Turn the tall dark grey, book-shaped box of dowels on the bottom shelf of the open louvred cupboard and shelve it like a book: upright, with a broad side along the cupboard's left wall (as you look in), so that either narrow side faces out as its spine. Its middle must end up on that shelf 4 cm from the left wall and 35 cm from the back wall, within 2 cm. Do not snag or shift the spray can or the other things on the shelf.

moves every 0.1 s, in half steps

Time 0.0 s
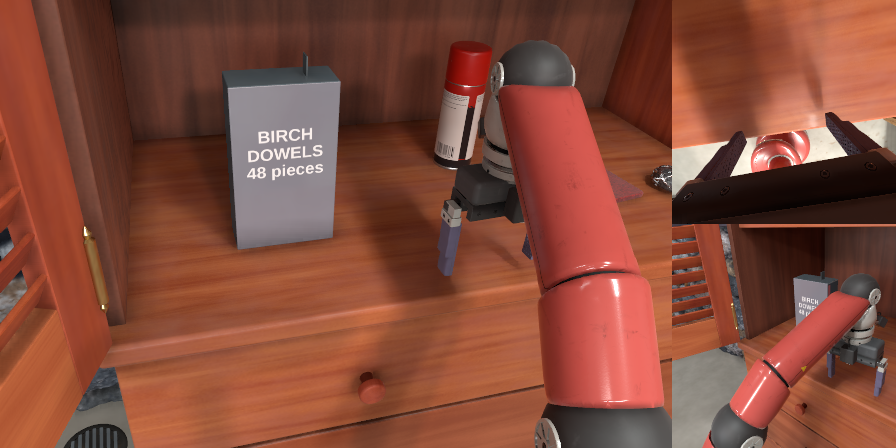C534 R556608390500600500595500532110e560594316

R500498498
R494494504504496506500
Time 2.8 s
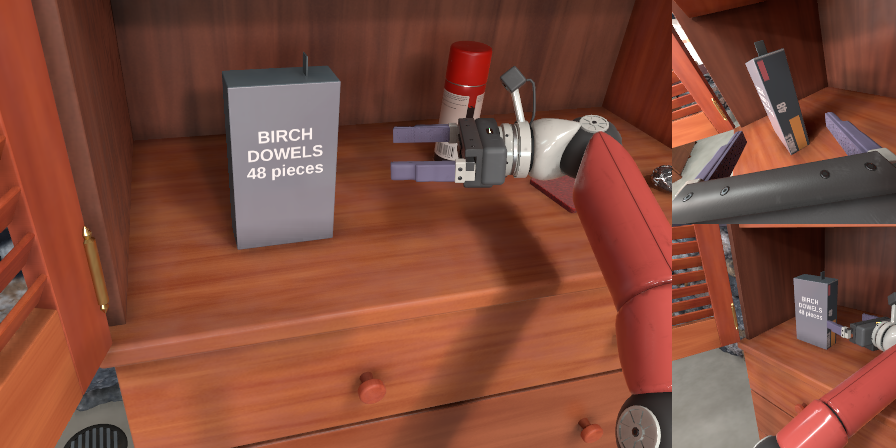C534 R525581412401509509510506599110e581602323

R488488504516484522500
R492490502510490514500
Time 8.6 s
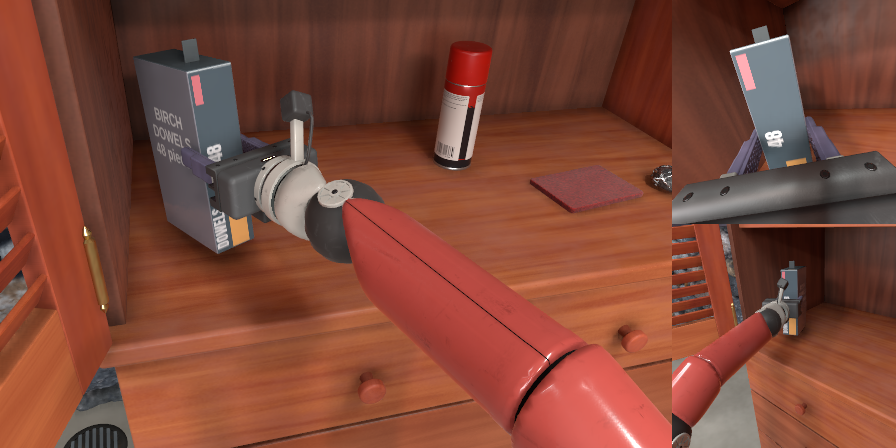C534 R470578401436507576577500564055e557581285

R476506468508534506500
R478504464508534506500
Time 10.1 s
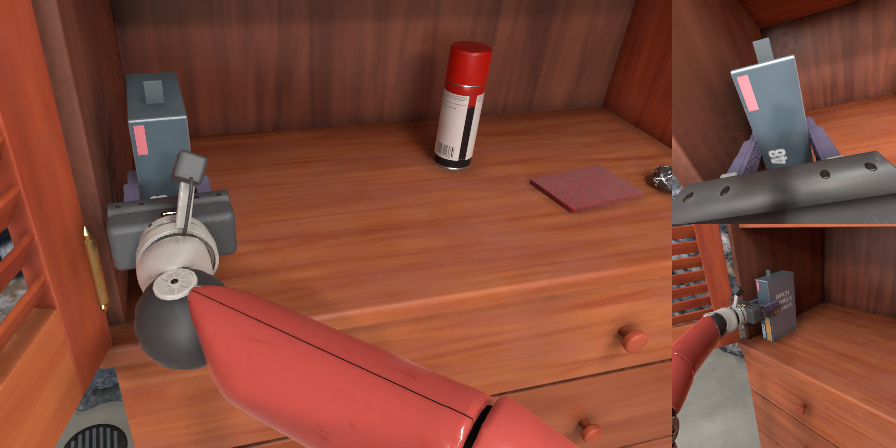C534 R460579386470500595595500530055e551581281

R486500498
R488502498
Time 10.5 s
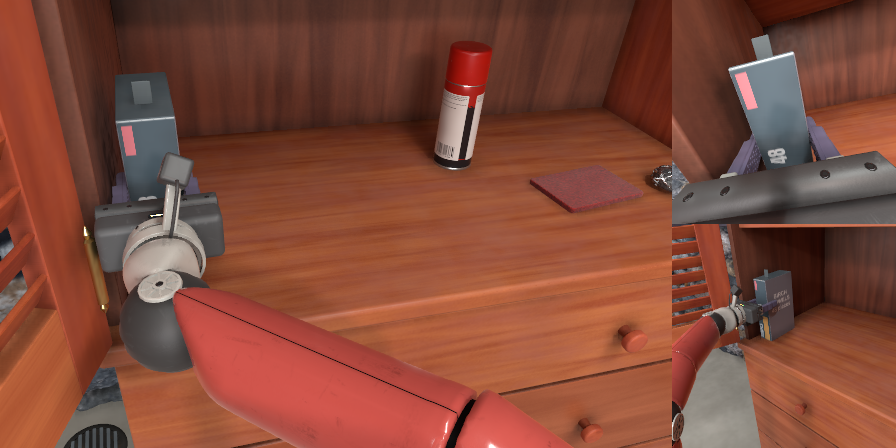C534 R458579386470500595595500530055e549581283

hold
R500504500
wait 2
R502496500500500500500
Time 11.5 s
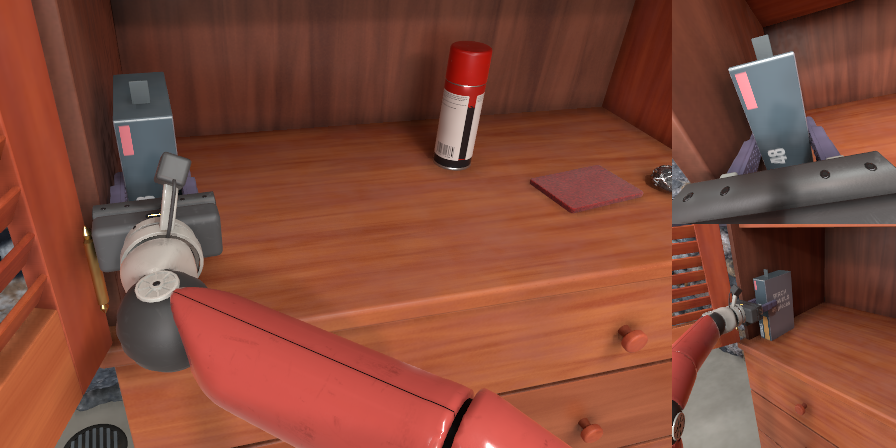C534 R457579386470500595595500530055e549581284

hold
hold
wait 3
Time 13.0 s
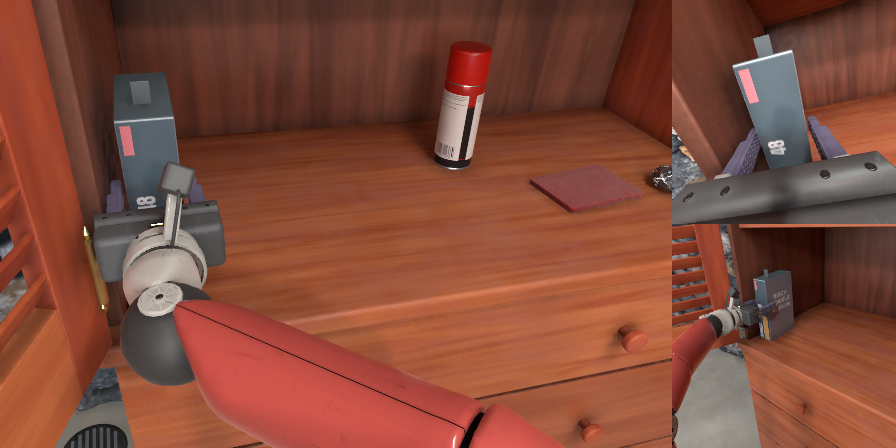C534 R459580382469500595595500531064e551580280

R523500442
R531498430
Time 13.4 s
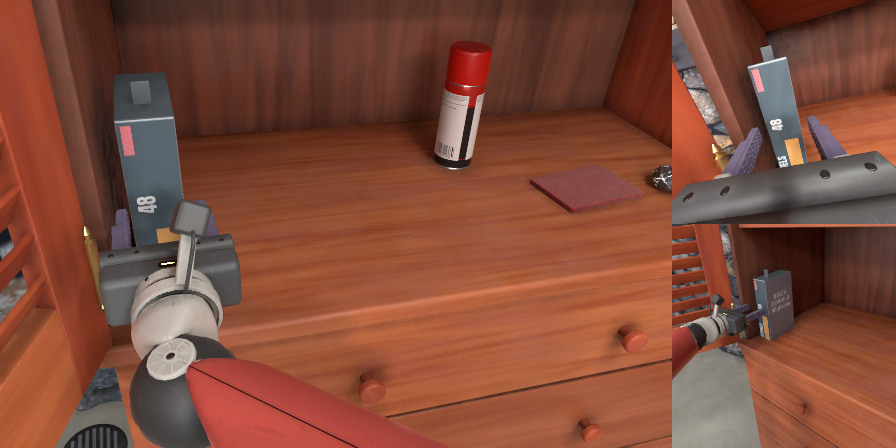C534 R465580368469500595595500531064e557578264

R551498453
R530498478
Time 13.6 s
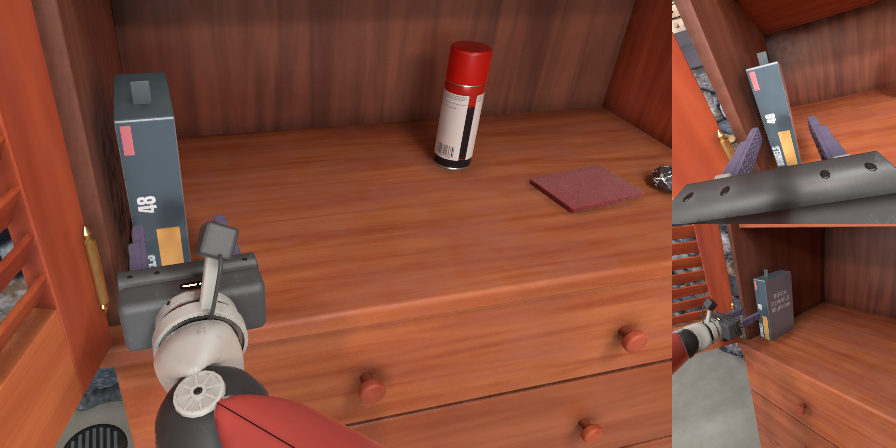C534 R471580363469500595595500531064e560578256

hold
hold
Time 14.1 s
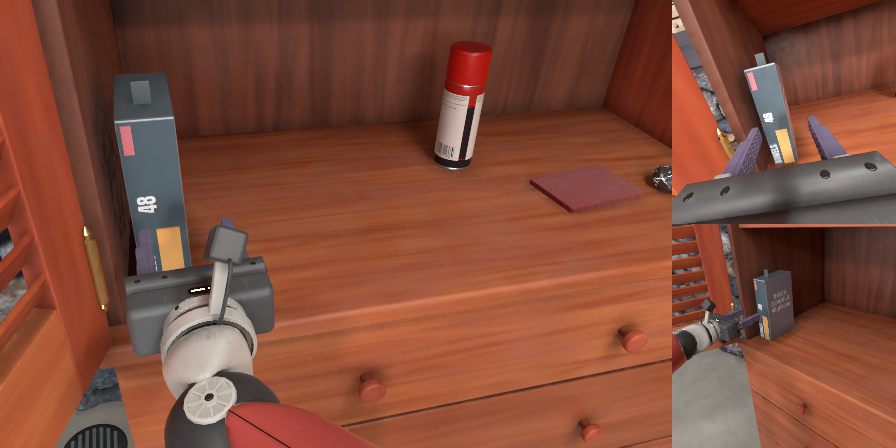C534 R472580362469500595595500531064e560579255

R504498502
hold
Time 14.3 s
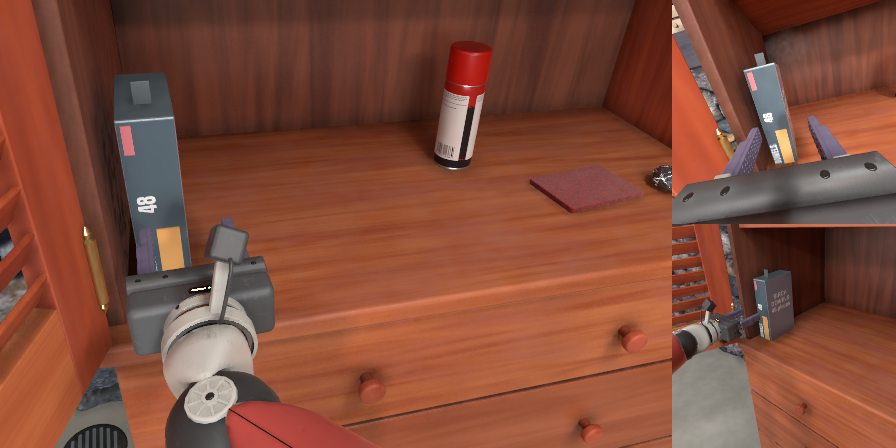C534 R472580362469500595595500531064e560579255

R504498500
hold
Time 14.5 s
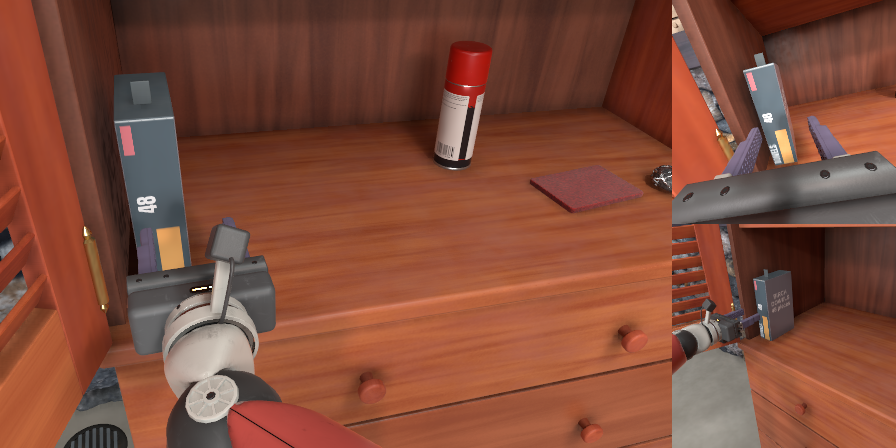C534 R472580362469500595595500531064e560579255

hold
hold
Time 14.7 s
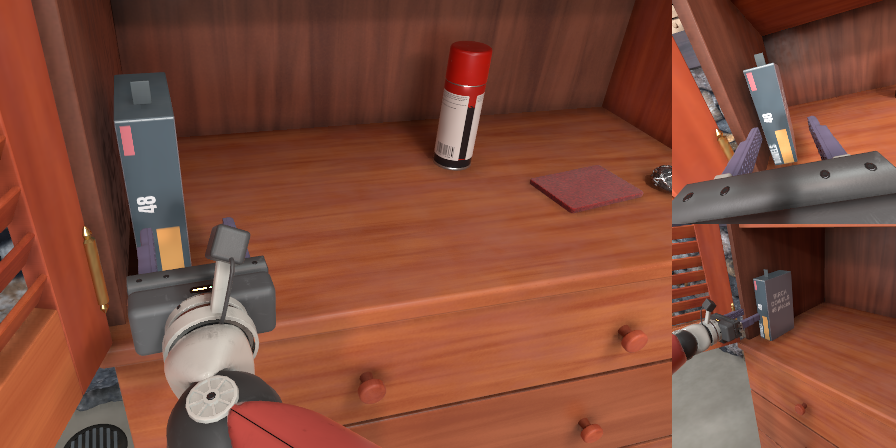C534 R472580362469500595595500531064e560579255

hold
hold
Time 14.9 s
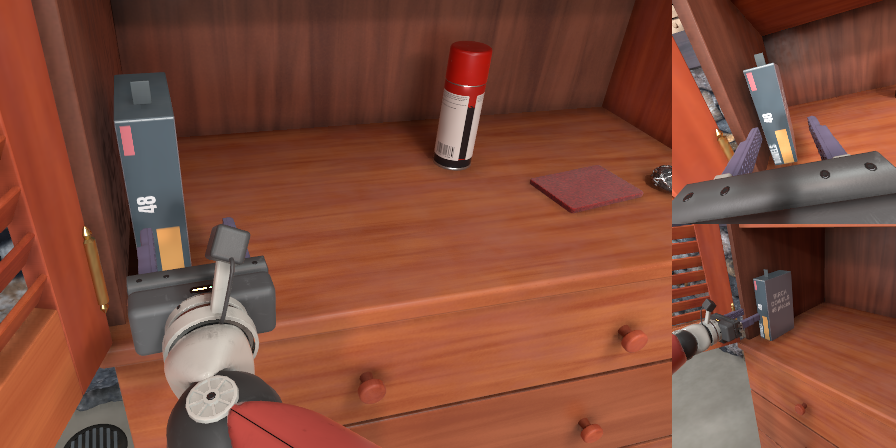C534 R472580362469500595595500531064e560579255

hold
hold
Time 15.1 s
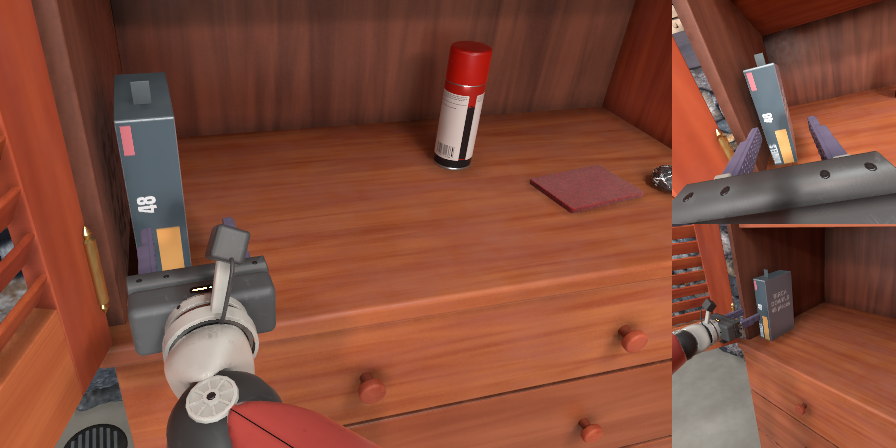C534 R472580362469500595595500531064e560579255

done
